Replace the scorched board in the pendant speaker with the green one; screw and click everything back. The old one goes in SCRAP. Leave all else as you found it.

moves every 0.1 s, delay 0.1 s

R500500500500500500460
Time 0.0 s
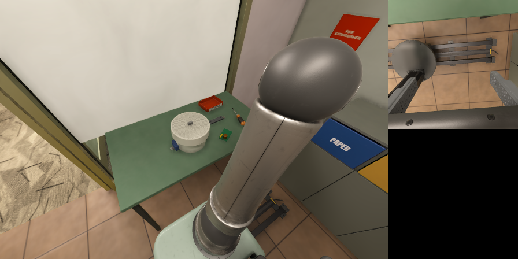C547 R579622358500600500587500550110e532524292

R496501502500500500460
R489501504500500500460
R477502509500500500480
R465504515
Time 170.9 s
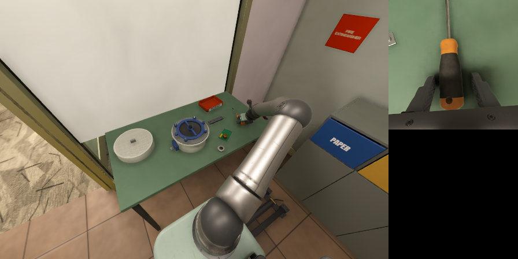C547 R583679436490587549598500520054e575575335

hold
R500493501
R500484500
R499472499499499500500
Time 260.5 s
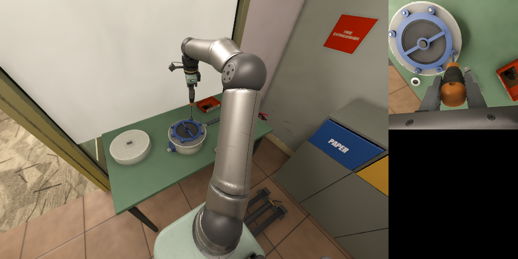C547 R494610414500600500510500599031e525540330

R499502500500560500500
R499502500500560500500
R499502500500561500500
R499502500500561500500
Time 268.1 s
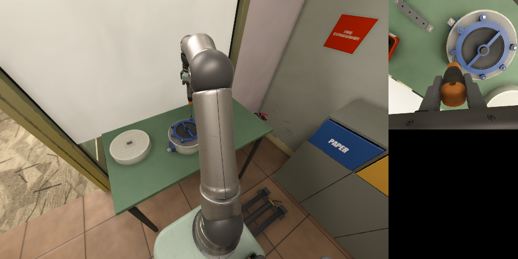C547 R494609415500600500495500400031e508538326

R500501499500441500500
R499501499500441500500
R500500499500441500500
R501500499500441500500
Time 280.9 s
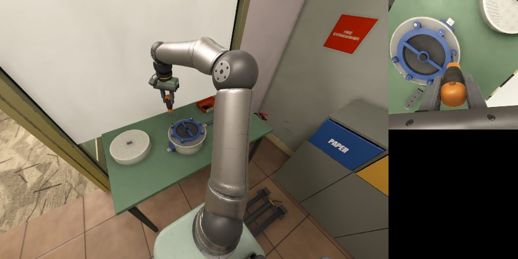C547 R466610399500600500408500540031e521538328

R500503500500558500500
R500503500500558500500
R500503499500558500500
R500503499500558500500
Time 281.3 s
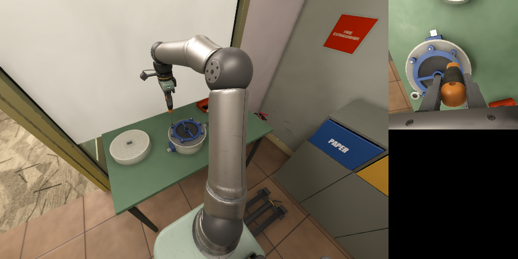C547 R466610399500600500481500598031e515535324

R499503500500558500500
R499503500500558500500
R499503500500558500500
R500503500500558501500
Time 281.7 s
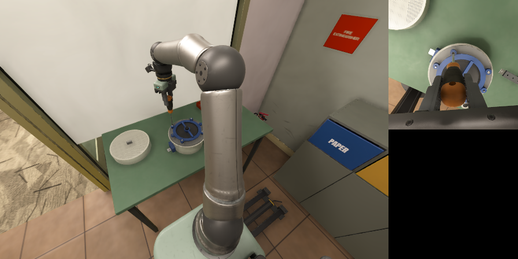C547 R466610399500600500553500585031e511534322

R499503500500558501500
R499503500500558500500
R499503500500558500500e494499497
R499503500500558501500
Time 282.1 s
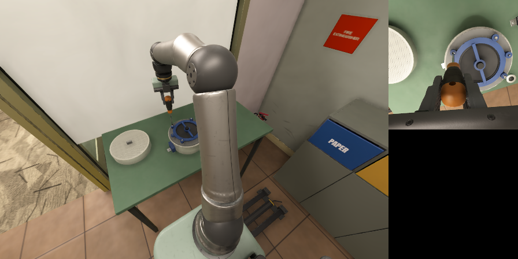C547 R466610398500600500600500504031e506533319

R499503501500558501500
R499503501500559500500
R499503501500559500500
R500503501500558501500
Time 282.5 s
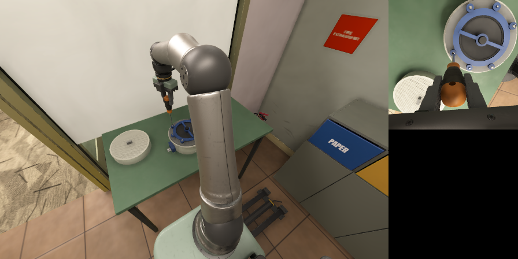C547 R466610399500600500567500426031e502533318

R500503501500558500500
R499503501500558500500
R500503501500558500500
R500503501500558500500
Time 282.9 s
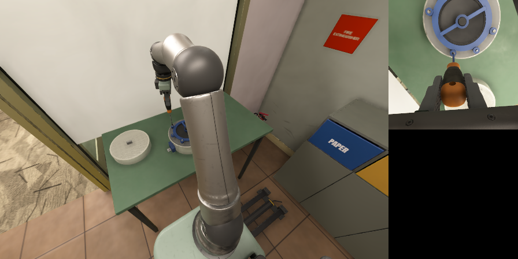C547 R466610399500600500487500401031e498533317

R500503500500558500500
R500503500501554500500e495500497
R500503500500534500500
R500502501500513500500
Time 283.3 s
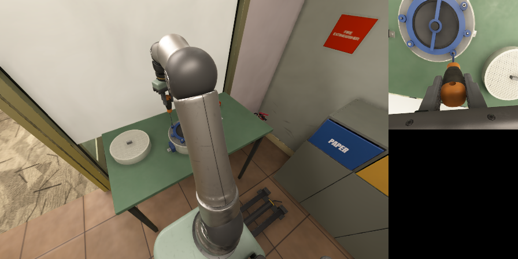C547 R466610399500600500426500433031e496533316

hold
hold
R500496500500476500500
R500491500500451500500
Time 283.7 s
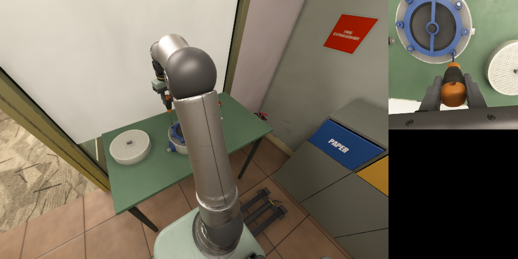C547 R466609399501600500435500424031e497533316

R500492499500442501500
R500499499500441500500
R500503500500441500500
R499502500500441500500
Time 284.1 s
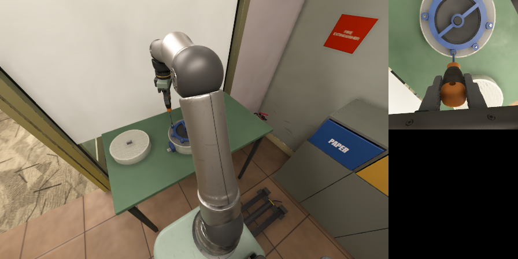C547 R466608399500600500507500400031e499533316

R500501499500441500500
R500501499500441500500
R501501500500442500500e511500505
R501501500500442500500
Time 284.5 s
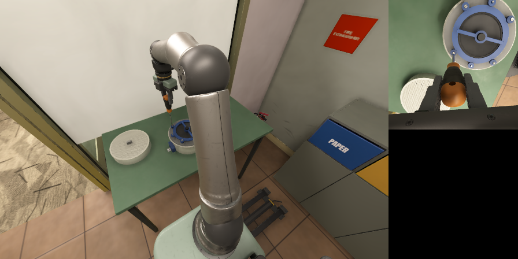C547 R466609399500600500588500452031e504533318

R501500499500441500500
R500500499500440500500
R500500500500441500500
R501500501500441499500
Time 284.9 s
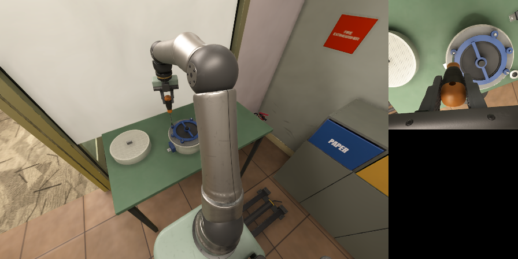C547 R466609398500600500592500539031e508533320

R501499500500441499500
R500499500500441500500e512503506
R500500500500441500500
R501500501500441500500
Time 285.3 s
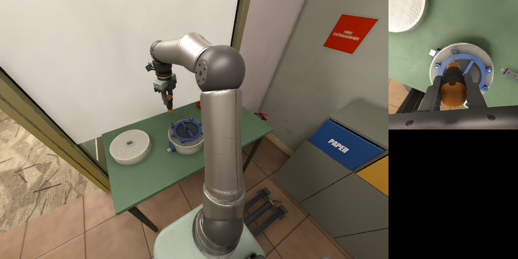C547 R466609398500600500527500596031e512535322

R500500500500442500500
R500500501500442500500
R500503501500441500500
R500506500500449500500e512506509
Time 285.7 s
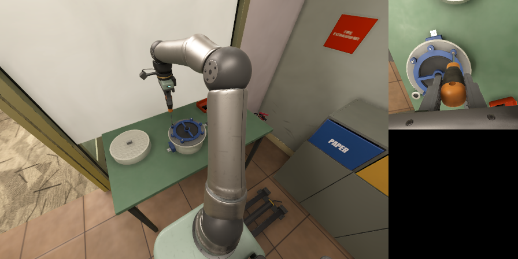C547 R466609399500600500451500587031e515536324

R500505500500491500500
R500502500500535500500
R500502499500555500500
R500502499500560500500
